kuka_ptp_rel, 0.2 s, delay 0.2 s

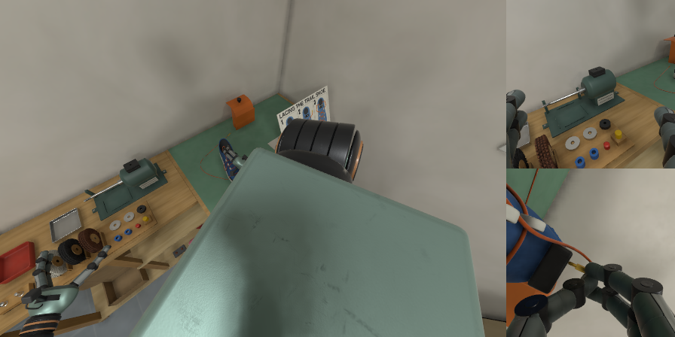R joints -15 22 65 -138 -42 132, 469 -504 954, 93 -36 5, 17 57 81, 0, tips 0 -1 143, 12 2 145, -12 0 145. L joints 5 12 87 86 -53 -1, 588 134 1075, 62 -76 -19, -78 -59 -20, 126, tips 0 75 145, 12 -74 147, -12 -74 147. Torso joints 901. Base. Head -62 57. Camera 85 -63 1649, 25 -48 -84, -89 -46 0

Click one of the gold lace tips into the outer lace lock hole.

R: PTP_REL {A1 0.20, A2 -0.05, A3 -0.29, A4 -0.19, A5 -0.04, A6 0.15}
